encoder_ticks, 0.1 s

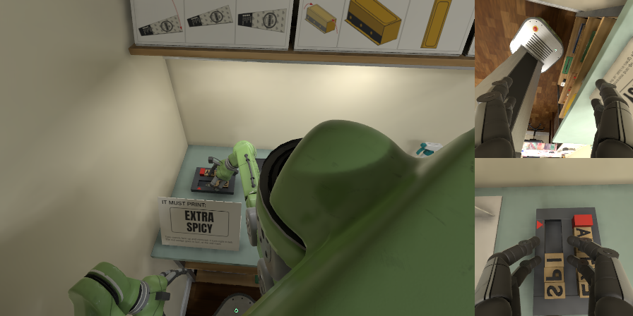R joints 42 -14 63 40 63 -97 39, 506 -392 874, 47 32 -82, 57 -82 1, 42, tips 18 -29 146, 18 29 146, -18 30 147, -18 -30 147. L joints -33 -49 71 91 131 157 -73, 250 1 968, -22 -21 -95, 69 -72 0, 126, tips 18 74 147, 18 -74 147, -18 -74 147, -18 74 147. Torso joints 789. Base. Head -50 49. Camera 82 -61 1633, 42 -51 -75, -77 -64 0
2523,1887,2760,2500,2770,947,2492,42,18,-29,146,18,29,146,-18,30,147,-18,-30,147,1675,1496,2852,3083,3544,3829,1219,126,18,74,147,18,-74,147,-18,-74,147,-18,74,147,789,0,0,2048,1478,2603

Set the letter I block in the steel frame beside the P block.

2534,1856,2795,2519,2775,930,2523,42,18,-29,146,18,29,146,-18,32,147,-18,-30,147,1675,1495,2852,3084,3544,3829,1219,126,18,74,147,18,-74,147,-18,-74,147,-18,74,147,789,0,0,2048,1479,2603
